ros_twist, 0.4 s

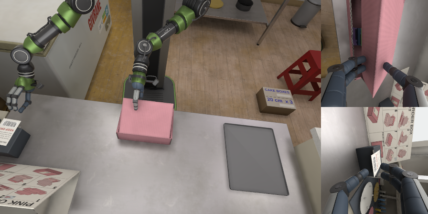R 526 -594 877, 94 -14 -30, 29 -7 95, 26, tips 0 -22 146, 12 21 147, -12 21 147. L 512 -72 910, 49 -6 -87, 86 -12 50, 37, tips 0 27 145, 12 -27 147, -12 -26 146. Base. Camera 955 -34 1624, -51 8 -85, 2 100 8

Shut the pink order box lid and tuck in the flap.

right_twist: {linear: {x: 0.000, y: 0.001, z: 0.002}, angular: {x: -0.01, y: 0.01, z: 0.00}}
right_gripper: {position: 0.027}
right_thumb: {thumb_x: 0.000, thumb_y: 0.000, thumb_z: 0.000}
right_index: {index_x: 0.000, index_y: 0.000, index_z: 0.000}
right_middle: {middle_x: 0.000, middle_y: 0.000, middle_z: 0.000}
left_twist: {linear: {x: 0.000, y: 0.000, z: 0.000}, angular: {x: 0.00, y: 0.00, z: 0.00}}
left_gripper: {position: 0.022}
left_thumb: {thumb_x: 0.000, thumb_y: 0.000, thumb_z: 0.000}
left_index: {index_x: 0.000, index_y: 0.000, index_z: 0.000}
left_middle: {middle_x: 0.000, middle_y: 0.000, middle_z: 0.000}
cmd_vel: {linear: {x: 0.000, y: 0.000}, angular: {z: 0.000}}
